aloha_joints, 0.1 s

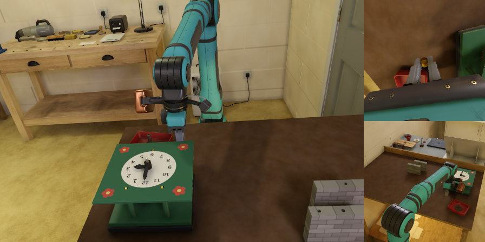R joints 2 0 100 0 80 80, 658 -21 961, 0 0 -100, 99 13 0, 17. Base. Camera 1335 164 1453, -83 -21 -51, -19 98 -10
[0.036, 0.003, 1.737, 0.003, 1.399, 1.405, 0.15, 0.000, 0.000, 0.000]

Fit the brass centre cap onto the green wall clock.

[0.037, 0.007, 1.622, 0.003, 1.511, 1.238, 0.00, 0.000, 0.000, 0.000]
